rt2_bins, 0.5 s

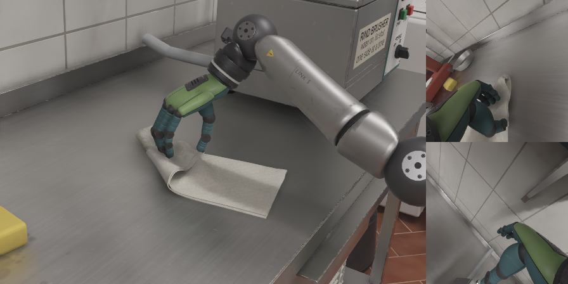R 663 -40 1239, 0 0 -100, 100 2 0, 96, tips 15 -12 123, 21 106 124, 4 106 125, -13 107 122, -28 104 102. L 567 267 878, -1 0 -100, -89 -45 1, 42, tips 15 -18 124, 21 -76 125, 4 -75 126, -12 -76 121, -28 -78 109. Camera 288 1147 1313, 23 -88 -42, -96 -28 7

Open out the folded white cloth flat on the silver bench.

0 128 128 128 128 128 128 0 128 128 128 128 128 128 128 128 128 128 128 128 128 128 128 128 128 128 128 128 128 188 128 121 128 128 134 128 128 136 128 128 135 128 128 135 128
